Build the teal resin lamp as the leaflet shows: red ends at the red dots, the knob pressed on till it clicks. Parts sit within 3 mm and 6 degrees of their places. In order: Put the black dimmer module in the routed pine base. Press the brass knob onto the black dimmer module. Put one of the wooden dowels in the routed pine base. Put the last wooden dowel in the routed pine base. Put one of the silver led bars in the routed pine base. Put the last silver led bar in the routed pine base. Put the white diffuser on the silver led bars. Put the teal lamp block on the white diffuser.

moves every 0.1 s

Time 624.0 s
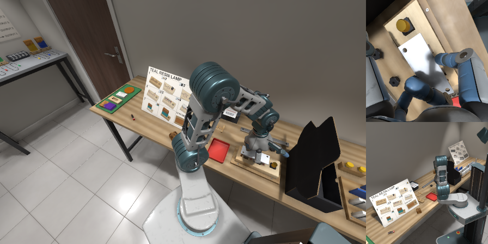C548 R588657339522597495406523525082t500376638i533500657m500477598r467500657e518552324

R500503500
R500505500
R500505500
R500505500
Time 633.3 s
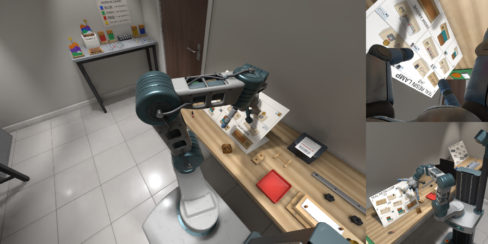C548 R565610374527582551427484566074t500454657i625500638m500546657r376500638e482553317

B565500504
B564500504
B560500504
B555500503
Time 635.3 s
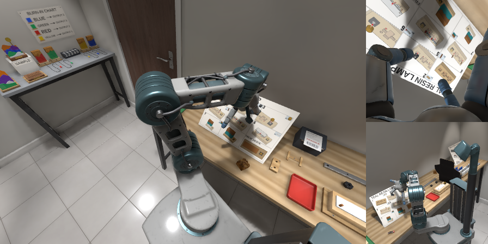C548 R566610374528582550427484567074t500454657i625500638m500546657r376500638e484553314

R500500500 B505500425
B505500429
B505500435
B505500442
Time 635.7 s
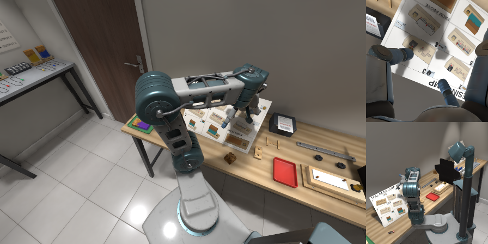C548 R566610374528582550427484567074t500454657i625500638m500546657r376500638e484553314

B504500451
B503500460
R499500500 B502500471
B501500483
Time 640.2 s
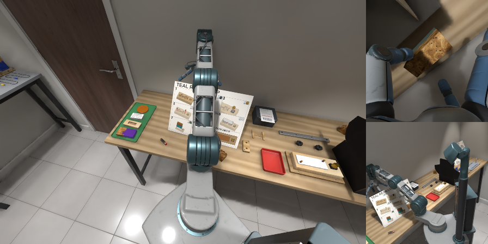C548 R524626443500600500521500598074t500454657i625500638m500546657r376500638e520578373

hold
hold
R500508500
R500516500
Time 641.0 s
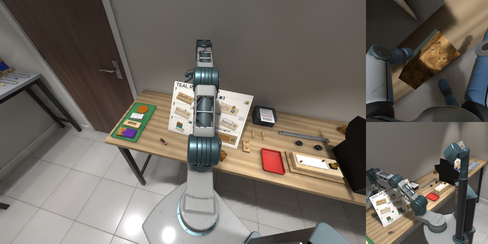C548 R524639443500600500521500598074t500454657i625500638m500546657r376500638e520576371

R500522500
R501517500
R500509500
hold
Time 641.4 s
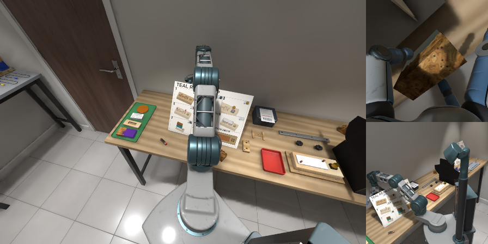C548 R524645443500600500521500598074t500454657i625500638m500546657r376500638e520576371

hold
Rt500506500m500494500
Rt500512500m500488500
Rt500512500m500488500
Rt500512500m500488500
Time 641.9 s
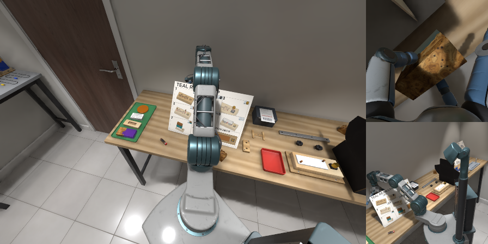C548 R524645443500600500521500598052t500465657i625500638m500536658r376500638e520576371

Rt500503499i499500501m500495498
Rt500510496i497500503m500484494r505500504
R500500500t500520490i494500505m500471485r507500506
Rt500525488i493500506m500463480
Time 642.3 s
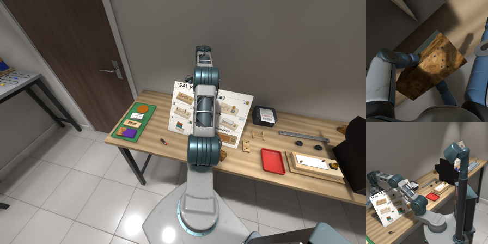C548 R524645443500600500521500598044t500468656i622500640m500531656r380500641e520576371

Ri493500506r507500505
Rt500524489i493500505m500464480r507500505
Ri493500505r507500505
Ri493500505r507500505
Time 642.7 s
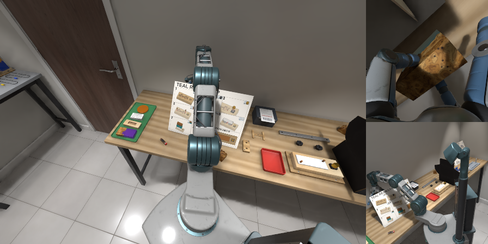C548 R524645443500600500521500598043t500469656i613500647m500531656r387500647e520576371

Ri493500505r507500505
R500498500i493500505r507500504
R501491500r507500504
R502482499i499500501r506500503
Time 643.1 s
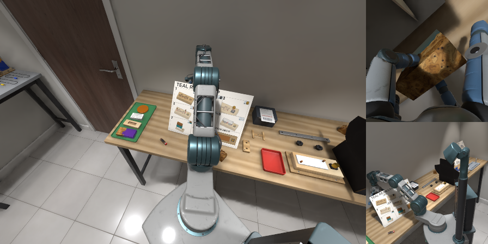C548 R524644443500600500521500598044t500469656i606500652m500531656r396500652e520576371

R507472498i503500498r506500503
R513463497
R523461495
R532464492
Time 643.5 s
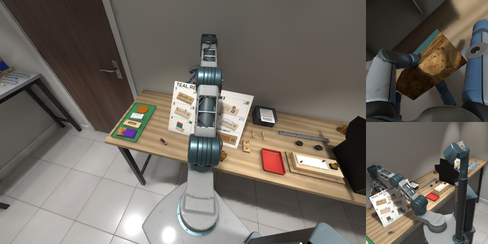C548 R529631442500600500521500598043t500469656i608500651m500531656r401500655e523576370

R539469489
R542474487
R544479485
R544482483
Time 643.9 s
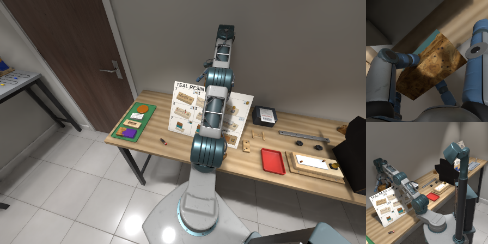C548 R547620437500600500521500598043t500469656i608500651m500531656r401500655e532576369

R544485480
R544487478
R544489477
R544490476
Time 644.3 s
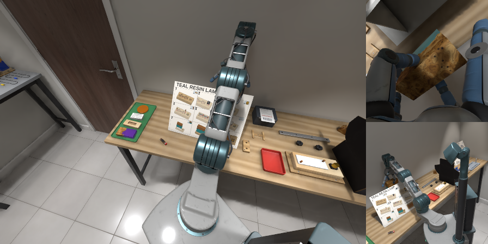C548 R569615428500600500521500598043t500469656i608500651m500531656r401500655e543574365

R543492474
R542493473500501499500
R541495472
R541497471
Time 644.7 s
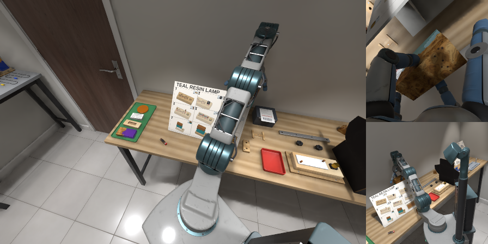C548 R588614416500600500522500598043t500469656i608500651m500531656r401500655e552571358

R540498470
R540498469
R539499468500501500500
R538500467
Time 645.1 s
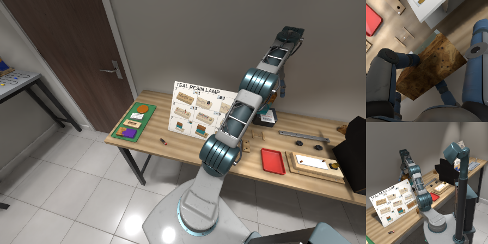C548 R605615403500600500522500597043t500469656i608500651m500531656r401500655e560568350

R537501467
R537502467
R536503466
R535503465
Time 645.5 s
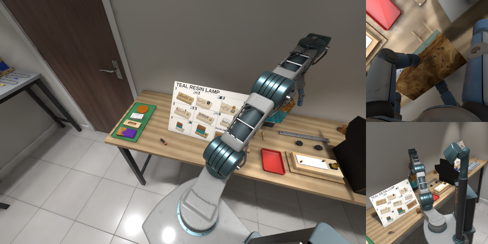C548 R621617389500600500523500597043t500469656i608500651m500531656r401500655e568568343

R534503464500501500500
R534504463
R533504463
R532504462
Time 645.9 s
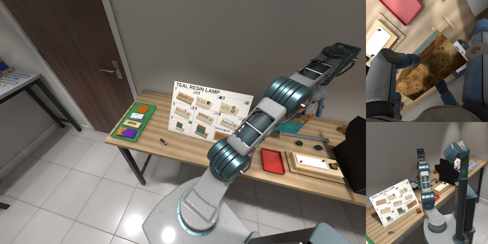C548 R636620374500600500523500597043t500469656i608500651m500531656r401500655e576568336

R530504461
R529504460
R527504459500501500500
R526503458
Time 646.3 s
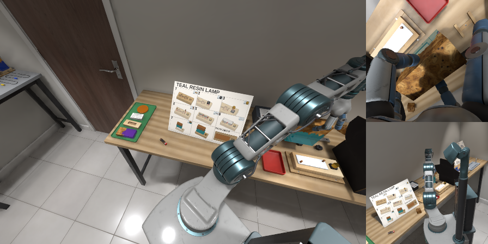C548 R649623357500600500524500597043t500469656i608500651m500531656r401500655e584570328

R524502457
R521502457
R515502461
R509501466e504493479
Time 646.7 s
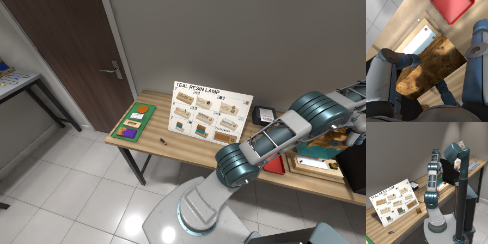C548 R658626339500600500524500597043t500469656i608500651m500531656r401500655e589570319

R505501475e502492480
R502501483e500494485
R500500492
hold
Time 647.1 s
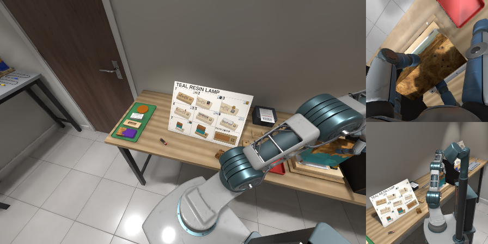C548 R659627333500600500524500597043t500469656i608500651m500531656r401500655e590568313

hold
hold
hold
hold
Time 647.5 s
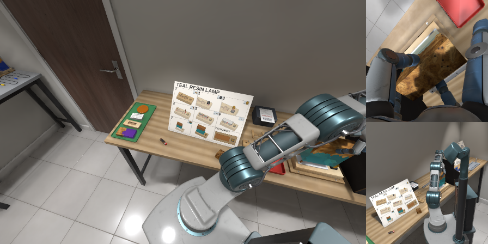C548 R659627333500600500524500597043t500469656i608500651m500531656r401500655e590568313

R499497499
R498497499
Rm500463479r501500501
hold
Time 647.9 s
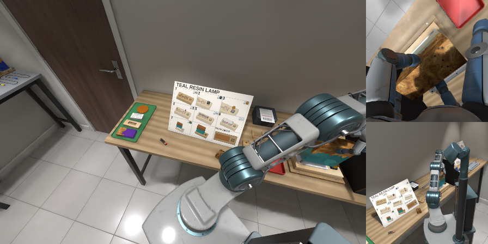C548 R659627333500600500524500597043t500469656i608500651m500531656r402500656e589567313

hold
R499498499
R499500499
R499502499
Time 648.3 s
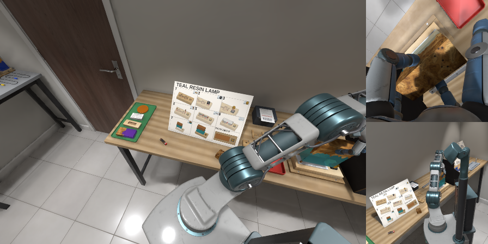C548 R659628333500600500524500597043t500469656i608500651m500531656r402500656e589567313

R499502500501501501500
R499502500
R500502498
R499503499
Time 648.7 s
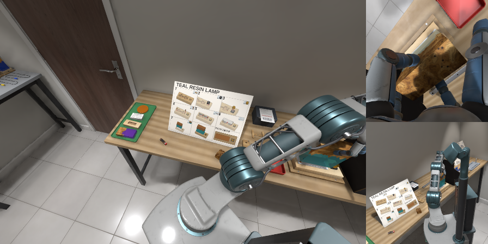C548 R659630333499600501525499597043t500469656i608500651m500531656r402500656e590568312

R499502499
R499502499
R499502499
R499502500
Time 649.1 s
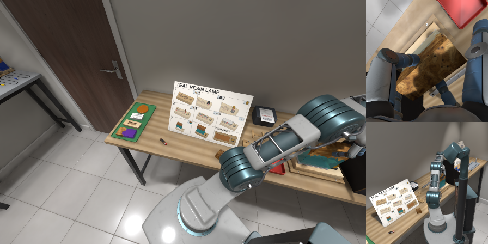C548 R659632333499600501525499597043t500469656i608500651m500531656r402500656e590568312

R499502500
R499502500
R499502500
R499501500
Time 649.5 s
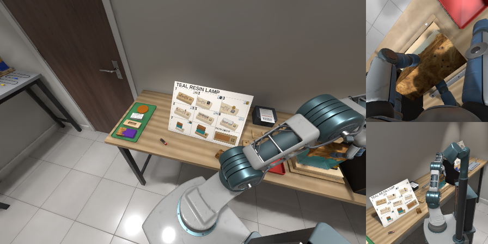C548 R659634333499600501525499597043t500469656i608500651m500531656r402500656e590568313

hold
hold
R500497500
hold
hold
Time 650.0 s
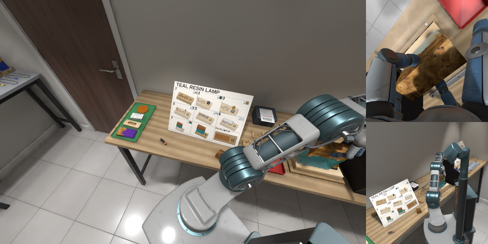C548 R659634333499600501525499597043t500469656i608500651m500531656r402500656e590568313

hold
R499500500t500521491m500466482r500500499
Rt500510496m500484493r500500499
Rt500499500m500501500r499500500
Rt500497500m500503500r500500501
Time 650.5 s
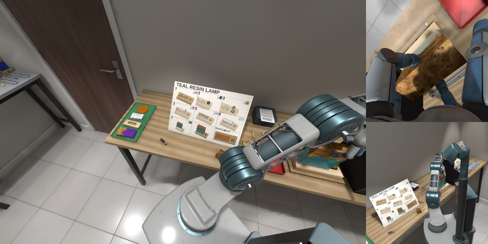C548 R659634333499600501525499597045t500468656i608500651m500532656r402500656e590568313

Rt500496500m500504500r500500501
Rt500490500i506500496m500511500r491500495
Rt500490501i507500495r487500492
Rt500493501m500508501r480500487
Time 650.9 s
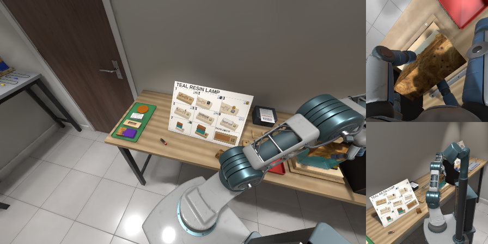C548 R659634333499600501525499597064t500458657i612500648m500541657r395500653e590568313

Ri506500495r484500488
Ri506500495r488500491
Ri506500495r493500494
Ri507500494r496500496
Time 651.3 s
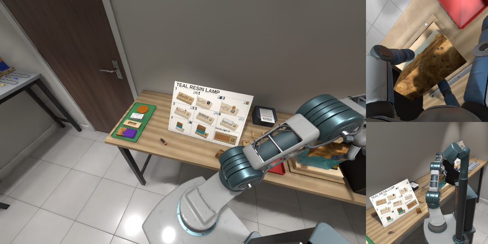C548 R659634333499600501525499597070t500456657i619500643m500545658r379500641e590568313

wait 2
Rr499500499
R500500500
hold
R501500500
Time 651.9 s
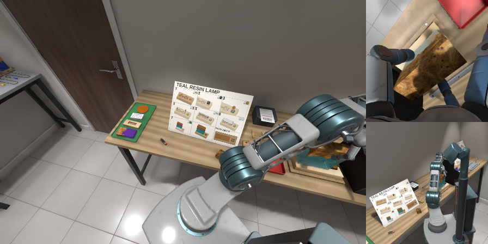C548 R659634333499600501525499597070t500456657i624500638m500545658r376500639e590568313

hold
R500500500
hold
R499498500
R500491499
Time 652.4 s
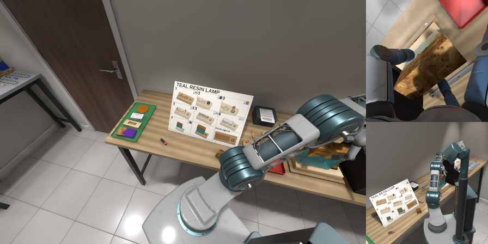C548 R659633333499600501525499597070t500456657i624500638m500545658r376500639e590568313

R500485499
R500482500
R500482501e509498481
R498487499e510498475
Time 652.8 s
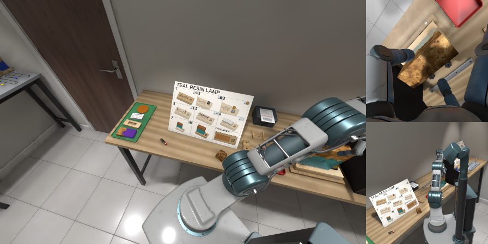C548 R659626333499600500525500597070t500456657i624500638m500545658r376500638e593568309

R498495495500500500500e505498483
R496501498e500498493
hold
hold
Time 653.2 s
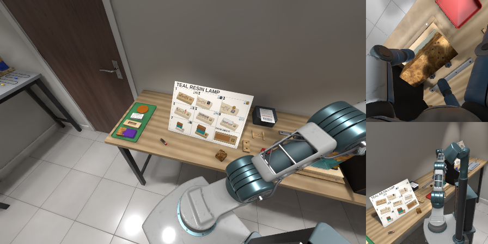C548 R659624333499600500525500597070t500456657i624500638m500545658r376500638e594567305

hold
hold
hold
hold
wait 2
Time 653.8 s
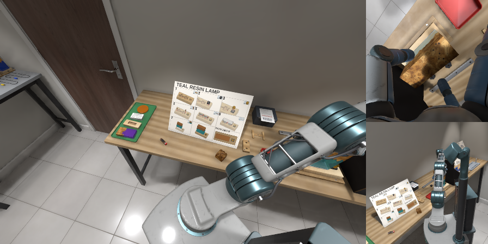C548 R658625332499600500525500597070t500456657i624500638m500545658r376500638e594567305

R500501500e504501495
Re505501491
hold
hold
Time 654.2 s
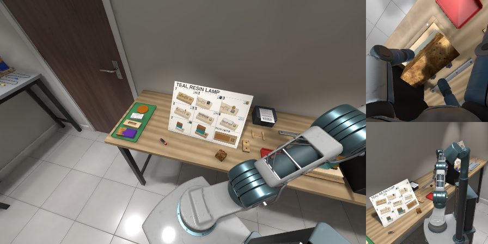C548 R659625333499600500525500597070t500456657i624500638m500545658r376500638e595568303

Re496496499
R499499500
R497494498501500498500
R494487498501500495500
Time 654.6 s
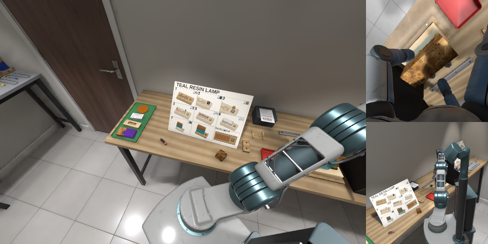C548 R658624332501600502525498597070t500456657i624500638m500545658r376500638e593566302

R488480497502500492500e472481486
R482475493503500490500e463477482
R476475489504500488500e451474479
R470478490504500486500e444476474
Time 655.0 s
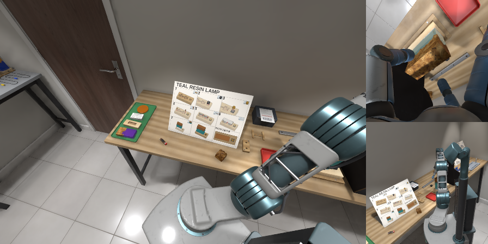C548 R651615330514599506524490597070t500456657i624500638m500545658r376500638e577556295

R467479489505500486500e442483470
R467480487505500486500e443490469
R466480489505500486500
R466480489505500487500
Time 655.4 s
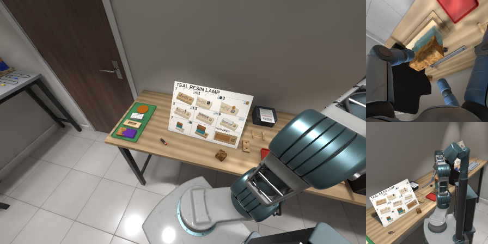C548 R636605324539591515520476595070t500456657i624500638m500545658r376500638e552551280

R469482488505500488500
R473485489504500489500
R479488492503500491500
R485491496502500494500
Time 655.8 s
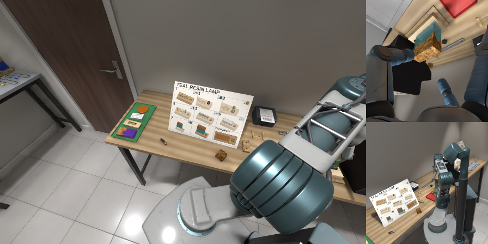C548 R627599320552583520516468593070t500456657i624500638m500545658r376500638e534556269

R492495498
hold
hold
hold
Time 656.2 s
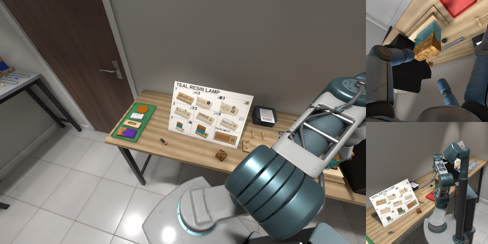C548 R625598320553582521515467593070t500456657i624500638m500545658r376500638e531558267

hold
hold
R501499500
hold
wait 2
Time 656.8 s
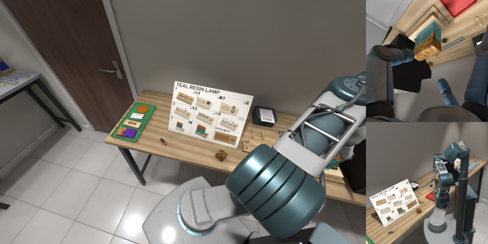C548 R625598320553582521515467593070t500456657i624500638m500545658r376500638e532558268

hold
hold
hold
hold
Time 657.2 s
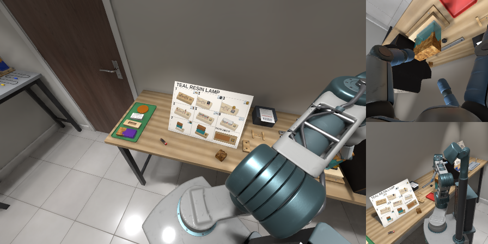C548 R625598320553582521515467593070t500456657i624500638m500545658r376500638e532558268

hold
hold
hold
hold
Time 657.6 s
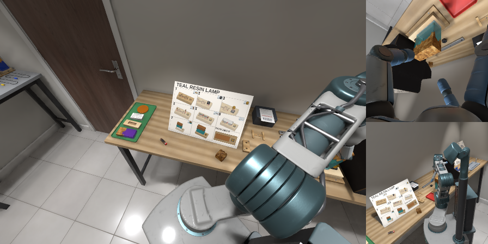C548 R625598320553582521515467593070t500456657i624500638m500545658r376500638e532558268

done
